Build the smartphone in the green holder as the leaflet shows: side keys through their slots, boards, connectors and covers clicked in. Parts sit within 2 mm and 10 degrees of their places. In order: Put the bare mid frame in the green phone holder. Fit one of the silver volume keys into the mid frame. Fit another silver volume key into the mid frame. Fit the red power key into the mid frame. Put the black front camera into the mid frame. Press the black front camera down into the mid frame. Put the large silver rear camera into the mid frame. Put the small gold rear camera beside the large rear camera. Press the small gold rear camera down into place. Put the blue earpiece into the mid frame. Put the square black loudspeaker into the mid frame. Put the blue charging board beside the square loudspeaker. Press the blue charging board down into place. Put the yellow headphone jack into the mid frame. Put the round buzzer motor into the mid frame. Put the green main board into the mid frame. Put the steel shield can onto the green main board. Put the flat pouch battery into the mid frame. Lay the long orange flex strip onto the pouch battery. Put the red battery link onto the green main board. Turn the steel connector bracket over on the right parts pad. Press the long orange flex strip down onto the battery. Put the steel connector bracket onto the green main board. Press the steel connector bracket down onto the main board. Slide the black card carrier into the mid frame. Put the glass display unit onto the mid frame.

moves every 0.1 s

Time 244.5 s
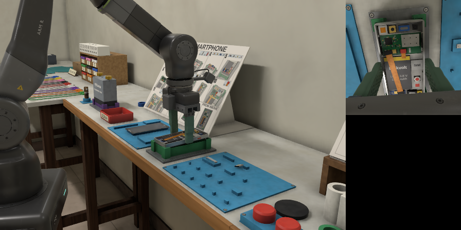C516 R502580463504600502551500414063e434456450

R499500500500500501500
R499501500
R499501500499500502500
R499501500499500502500
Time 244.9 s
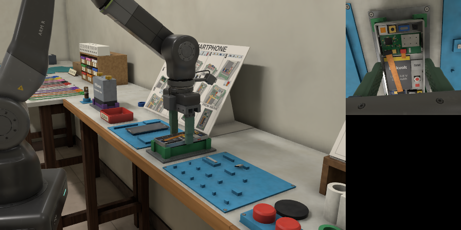C516 R502580463501600501551500414063e435457451

R499501500499500502500
hold
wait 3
R499500500500500500510
R499500500500500500507
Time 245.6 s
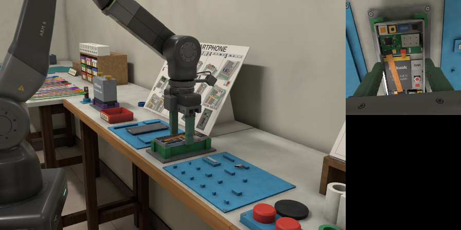C516 R502580463500600500552500414063e436457451

hold
hold
hold
hold
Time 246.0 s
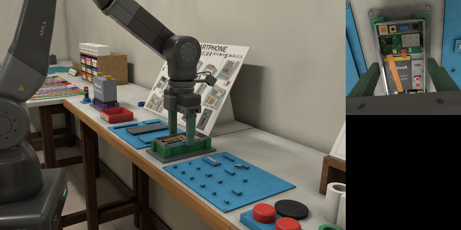C516 R502581463500600500551500414073e436457451

R500499499
R500496499
R500492500
R499491500
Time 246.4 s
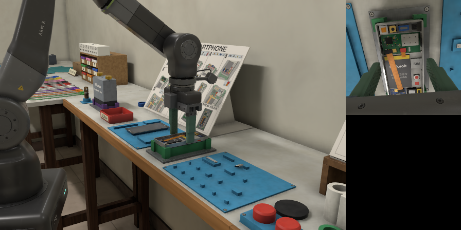C516 R502579463500600500551500414070e436457451

R500491501500500500464
R507492508
R514493517
R517497520
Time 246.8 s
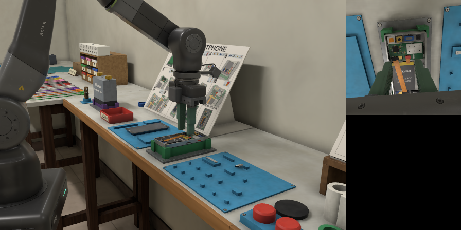C516 R506575468500600500551500414034e436457452

R516501518
R509502510
R503500503
hold
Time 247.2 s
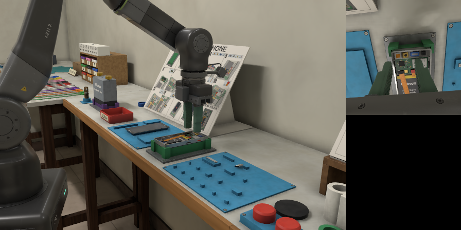C516 R510576472500600500551500414034e440459455

hold
R499499500500489500466
R500499501500476500500
R501499501500463499500
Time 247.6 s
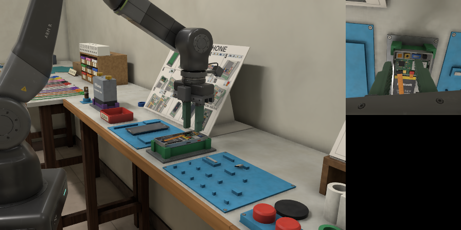C516 R510576472500600500570500429034e440459455

R501500501500455499500
R500500502500449500500
R501501503500446500500
R501502502500447500500
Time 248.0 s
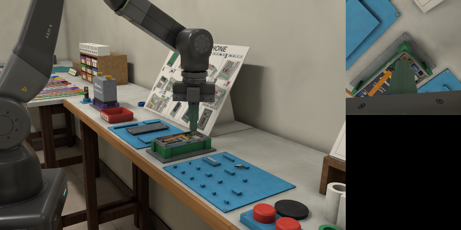C516 R511577473500600500600500498000e440460456

R501502502500451500500
R501502502500460500500
R500502501500470500500
R500502500500483500500
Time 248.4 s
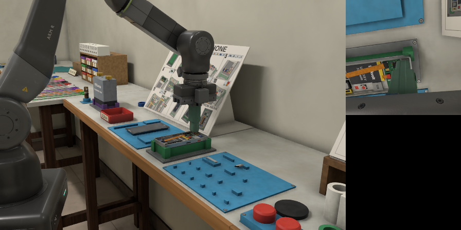C516 R511578474500600500587500550000e441460456

hold
hold
hold
R498500499
R498501499
